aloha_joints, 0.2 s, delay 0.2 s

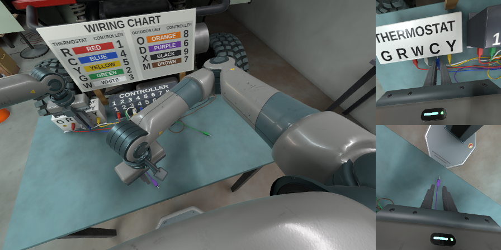R joints 75 6 -95 130 -106 95 100, 326 46 79, 0 0 -100, -41 91 0, 25. L joints 86 41 -104 90 -94 72 -131, 660 274 47, 3 0 -100, -1 -100 0, 11. Torso joints 721. Base. Camera 125 -21 636, 55 -18 -82, -32 -95 0
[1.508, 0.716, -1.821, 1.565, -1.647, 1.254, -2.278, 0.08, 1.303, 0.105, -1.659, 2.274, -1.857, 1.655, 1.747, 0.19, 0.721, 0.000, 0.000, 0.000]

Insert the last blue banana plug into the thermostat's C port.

[1.503, 0.691, -1.814, 1.507, -1.633, 1.256, -2.313, 0.00, 1.304, 0.106, -1.658, 2.272, -1.856, 1.654, 1.745, 0.19, 0.721, 0.000, 0.000, 0.000]
